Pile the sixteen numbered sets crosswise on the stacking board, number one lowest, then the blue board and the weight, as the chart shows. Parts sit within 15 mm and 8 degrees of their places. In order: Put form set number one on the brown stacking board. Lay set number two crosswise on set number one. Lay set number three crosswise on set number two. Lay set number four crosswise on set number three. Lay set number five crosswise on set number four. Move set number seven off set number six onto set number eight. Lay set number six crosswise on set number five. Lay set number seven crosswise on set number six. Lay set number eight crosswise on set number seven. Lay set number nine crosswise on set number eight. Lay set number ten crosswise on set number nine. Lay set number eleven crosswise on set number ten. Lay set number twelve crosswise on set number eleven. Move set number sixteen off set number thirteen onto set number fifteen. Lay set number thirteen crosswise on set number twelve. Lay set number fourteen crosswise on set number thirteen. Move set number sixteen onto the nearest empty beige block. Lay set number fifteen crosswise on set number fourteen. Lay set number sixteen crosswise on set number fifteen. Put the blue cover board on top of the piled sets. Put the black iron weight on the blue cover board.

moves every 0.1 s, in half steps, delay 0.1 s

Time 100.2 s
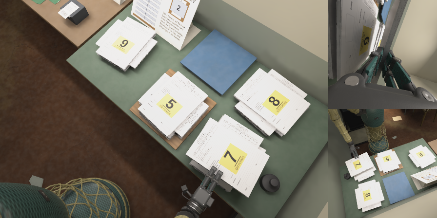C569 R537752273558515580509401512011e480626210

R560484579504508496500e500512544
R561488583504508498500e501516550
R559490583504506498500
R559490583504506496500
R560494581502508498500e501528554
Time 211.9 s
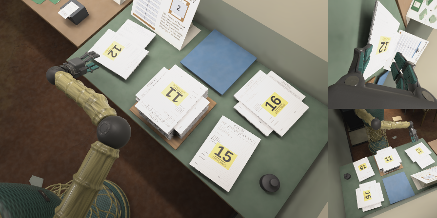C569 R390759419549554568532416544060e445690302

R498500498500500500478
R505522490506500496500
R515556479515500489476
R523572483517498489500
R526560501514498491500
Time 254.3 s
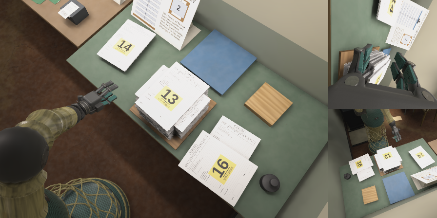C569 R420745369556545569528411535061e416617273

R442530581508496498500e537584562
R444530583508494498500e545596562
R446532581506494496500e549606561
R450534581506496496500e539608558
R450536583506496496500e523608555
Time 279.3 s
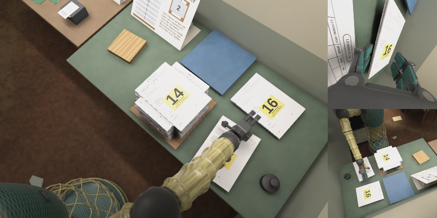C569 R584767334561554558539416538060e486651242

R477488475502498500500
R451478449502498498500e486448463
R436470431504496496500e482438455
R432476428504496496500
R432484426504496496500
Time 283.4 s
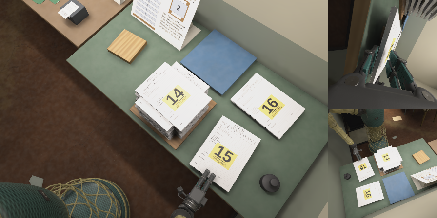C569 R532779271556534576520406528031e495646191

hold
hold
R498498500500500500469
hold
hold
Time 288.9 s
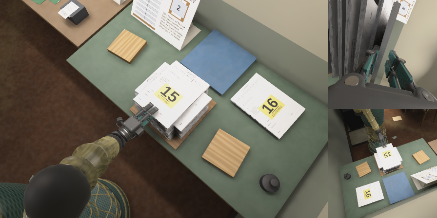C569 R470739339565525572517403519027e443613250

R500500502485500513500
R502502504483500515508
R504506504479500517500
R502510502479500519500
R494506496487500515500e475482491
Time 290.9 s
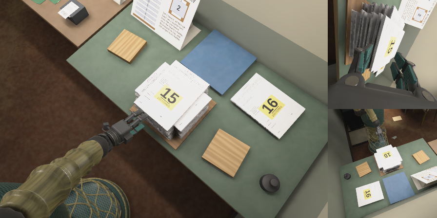C569 R459733326556554562537416540060e427596232

hold
hold
hold
R532484498
R566470498
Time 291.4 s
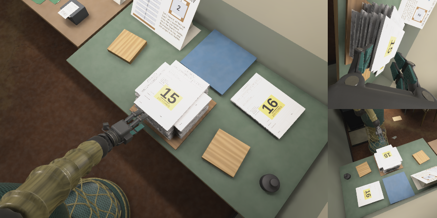C569 R459733326557554562536416540060e427596232

R590470497
R600478499500502500500
R604486504e543512476
R604494506500502500500
R604502506500502500500
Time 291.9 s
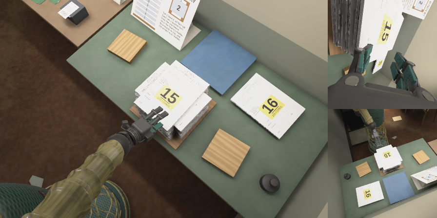C569 R483727326557554562537416540060e437597222

R606508506
R605512508500502500500
R603516508
R601518513500502498500
R601522513
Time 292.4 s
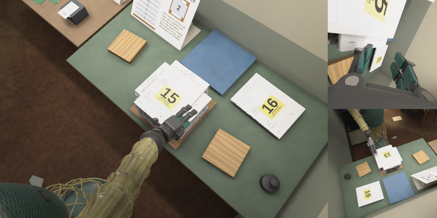C569 R512729328557555561538416540060e453606219

R599528513500502500500
R599530513502502500500
R599532515502502500500
R597536515500502500500
R593538517
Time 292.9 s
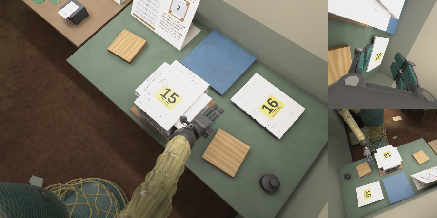C569 R540737332558555560539416539060e469619221

R591540519502502498500
R591544519
R589550517
R581550518500502500500
R573546518
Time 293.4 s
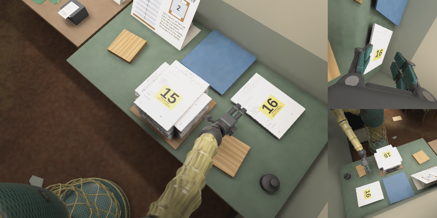C569 R566749336559555559539416539060e483637226

R557540517
R545534514
R533526510
R525520509
R510512507
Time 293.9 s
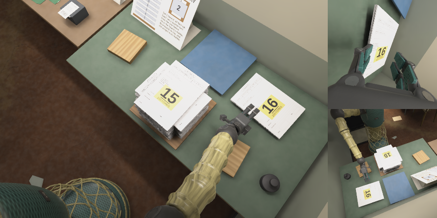C569 R581760339560555558539417538060e491652231

hold
R498498500
hold
R500506498502500498480e504506498
R507538488508498492500e536548464
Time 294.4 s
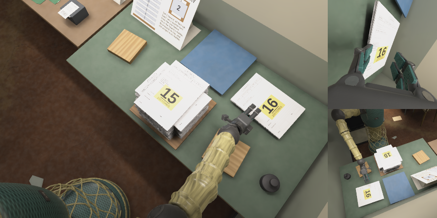C569 R584762340560555558539416538060e492655232

R517570477515498485479e566596428
R527574482515498487500e563606438
R532558502510498491500e543594472
R529536524506498494500e520570503
R526524531e509554522
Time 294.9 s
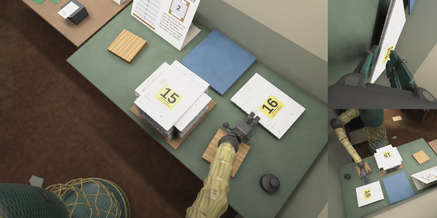C569 R590776338563544564531410531033e503674222

R524514529e503540524
R523512521e499528520
R515508509e501518512
Re500504502
R494496504
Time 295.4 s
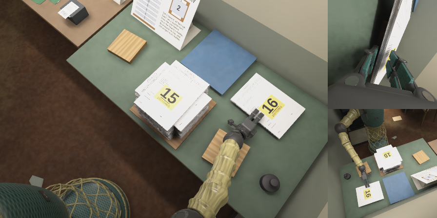C569 R596781344564542564530409530033e504684227

R496496504500500500467
hold
hold
R498500498
hold
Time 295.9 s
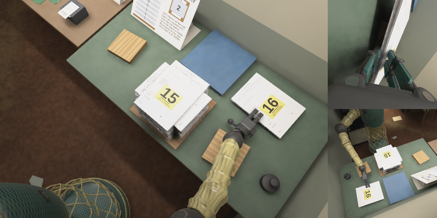C569 R596781344564541565529409529022e504684227

R496490498502500498500
R496476498506500494500
R496462496509500489500
R496454496513500487500
R494454494515500485500
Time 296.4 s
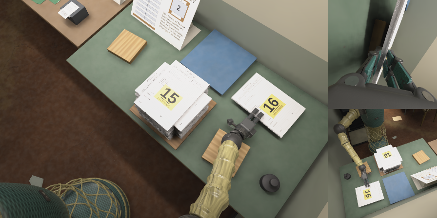C569 R595776344567533567523405523016e506686222

R494454494515500483500
R492456494511500487500
R492452496509500489500
R492464496
hold
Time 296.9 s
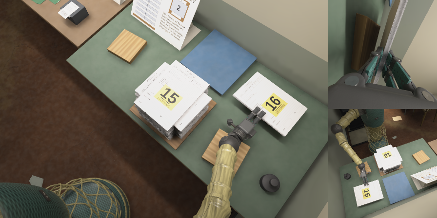C569 R594765342570516570511401511011e508687214

R500496500504500498500
hold
R498496500504500496500
hold
hold
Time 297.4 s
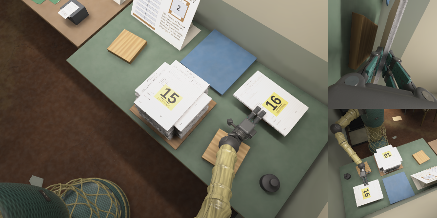C569 R594764342570515570511401510011e508686213

hold
R498496500504500496500
R486478499
R464450498
R442424499
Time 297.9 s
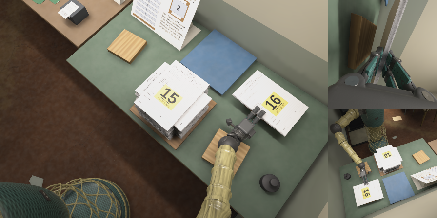C569 R592761342570514570510401510011e508686213

R426418500
R420422502502498498500
R418430502
R412434503
R406442503
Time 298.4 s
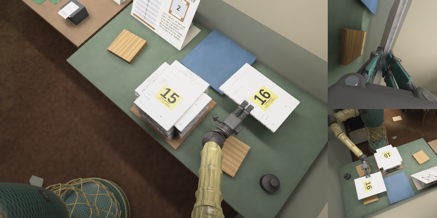C569 R574744342570514570510401510011e504667207

R402452503502496496500
R398458506
R396466506
R394472508504498498500
R392478510504496498500
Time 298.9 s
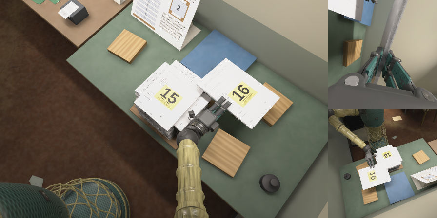C569 R545731342569514571509401510011e498653204

R392482508
R392486506
R392492506502496498500
R392494508
R392496508
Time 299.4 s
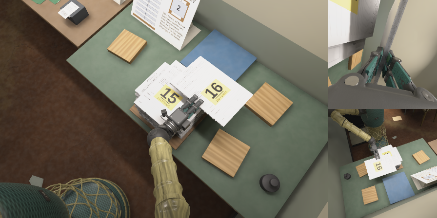C569 R516728344568514572509401510011e493645209

R390500506
R390504508
R398506506502496498500
R410506505
R424504504
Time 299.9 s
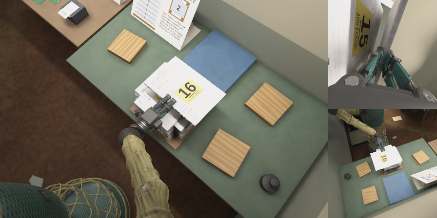C569 R488730345567514573509401511011e488641221

R438504503
R456512504
R480524503
R496528500
R500524498
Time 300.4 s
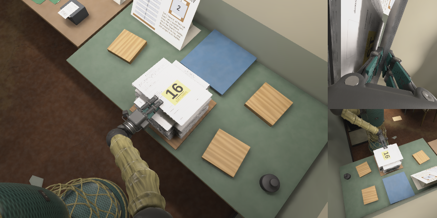C569 R477734346567514573509401511011e485642230

R498516498496500504512
R498504500490500509500
R500496500489500511500
R500498500487500513500
R500498502485500513511
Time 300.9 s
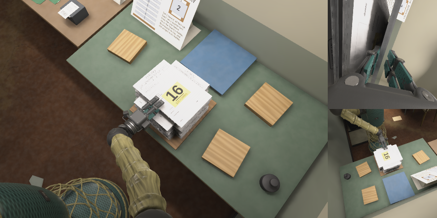C569 R477737346565522572515402516023e485642229

R500496502485500513500
R500496502485500513500
R500496502485500513500
R502498504483500515508
R504500506477500519500
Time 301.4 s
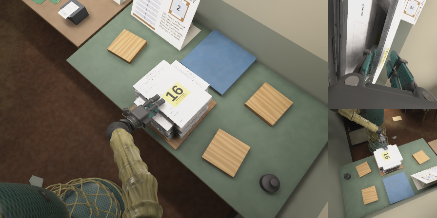C569 R477737347561542567528409531038e483636225

R500500500481500517500e475464491
R492498492490500509500
R487498487
R487498487
R487498487
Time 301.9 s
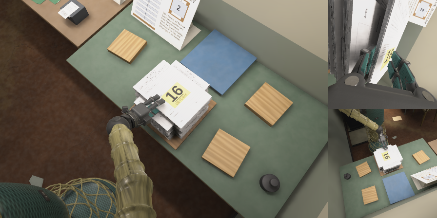C569 R476737345557554562536416540043e478630223

R487498487
R481496479
R470492468
R466480462500500500517
R466462464
